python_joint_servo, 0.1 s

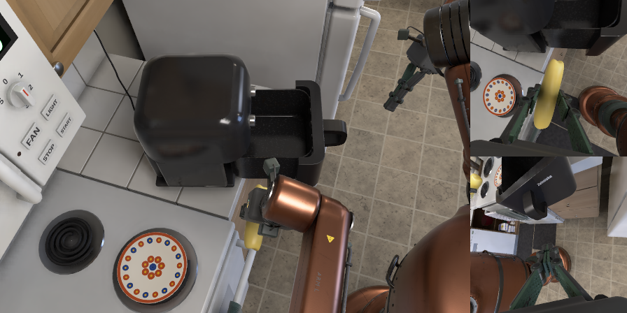R joints 151 42 101 126 45 89 46, 304 -492 154, 30 53 -79, 35 -83 -43, 0. L joints 129 50 -86 114 109 -69 8, 550 -59 209, 28 -19 -94, -96 -14 -26, 41. Torso joints 314. Camera 436 237 1066, 22 -44 -87, -95 -32 -7
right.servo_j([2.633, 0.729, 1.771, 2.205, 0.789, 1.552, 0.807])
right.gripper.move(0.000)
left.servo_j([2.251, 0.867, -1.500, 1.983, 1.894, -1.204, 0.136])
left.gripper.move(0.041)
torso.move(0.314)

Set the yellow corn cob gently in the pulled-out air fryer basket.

left.servo_j([2.315, 0.746, -1.458, 1.923, 1.945, -1.219, 0.253])
left.gripper.move(0.040)
